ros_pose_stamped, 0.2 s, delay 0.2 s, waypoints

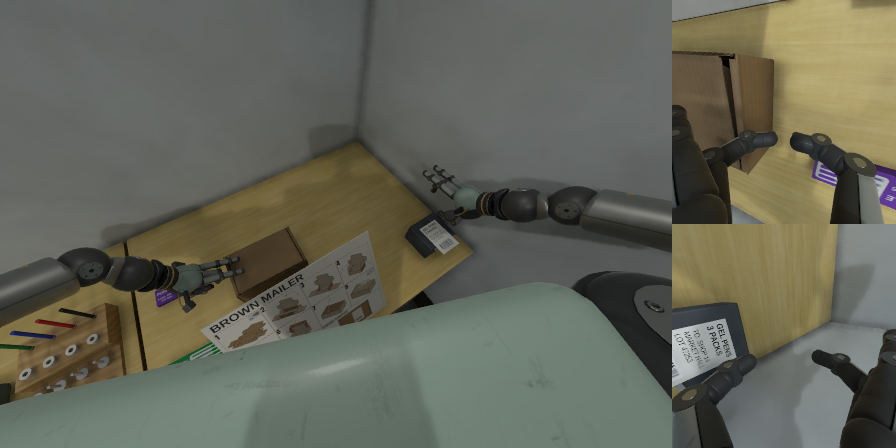R 478 -414 977, 65 27 -71, 66 25 71, 60, tips 0 -40 137, 23 103 129, 0 38 139, -23 101 131. L 404 308 844, 11 -36 -93, -28 88 -37, 12, tips 0 15 128, 23 -102 129, 0 -14 130, -23 -101 131. Base. Head -12 58. Camera 121 -14 1537, 52 -11 -85, -21 -98 0
right_pose: {position: {x: 0.4775, y: -0.4139, z: 0.9773}, orientation: {x: 0.523, y: 0.762, z: 0.320, w: 0.210}}
right_gripper: {position: 0.0604}
right_thumb: {thumb_x: 0.0000, thumb_y: -0.0399, thumb_z: 0.1372}
right_index: {index_x: 0.0230, index_y: 0.1030, index_z: 0.1286}
right_middle: {middle_x: 0.0000, middle_y: 0.0383, middle_z: 0.1386}
right_ring: {ring_x: -0.0230, ring_y: 0.1012, ring_z: 0.1305}
left_pose: {position: {x: 0.4040, y: 0.3081, z: 0.8438}, orientation: {x: -0.151, y: 0.970, z: -0.188, w: 0.027}}
left_gripper: {position: 0.0120}
left_thumb: {thumb_x: 0.0000, thumb_y: 0.0155, thumb_z: 0.1285}
left_index: {index_x: 0.0230, index_y: -0.1023, index_z: 0.1294}
left_middle: {middle_x: 0.0000, middle_y: -0.0143, middle_z: 0.1304}
left_ring: {ring_x: -0.0230, ring_y: -0.1008, ring_z: 0.1308}
base: {forward: 0.0000, left: 0.0000, turn_left: 0.000}
head: {pan: -0.207, tilt: 1.011}

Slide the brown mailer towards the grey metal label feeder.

right_pose: {position: {x: 0.5280, y: -0.3537, z: 0.9778}, orientation: {x: 0.479, y: 0.789, z: 0.332, w: 0.194}}
right_thumb: {thumb_x: 0.0000, thumb_y: -0.0400, thumb_z: 0.1372}
right_index: {index_x: 0.0230, index_y: 0.1032, index_z: 0.1284}
right_middle: {middle_x: 0.0000, middle_y: 0.0382, middle_z: 0.1387}
right_ring: {ring_x: -0.0230, ring_y: 0.1020, ring_z: 0.1293}
left_pose: {position: {x: 0.3734, y: 0.3553, z: 0.8431}, orientation: {x: -0.205, y: 0.960, z: -0.187, w: 0.036}}
left_thumb: {thumb_x: 0.0000, thumb_y: 0.0156, thumb_z: 0.1286}
left_index: {index_x: 0.0230, index_y: -0.1023, index_z: 0.1295}
left_middle: {middle_x: 0.0000, middle_y: -0.0144, middle_z: 0.1304}
left_ring: {ring_x: -0.0230, ring_y: -0.1031, ring_z: 0.1286}
base: {forward: -0.0068, left: -0.0024, turn_left: -0.110}
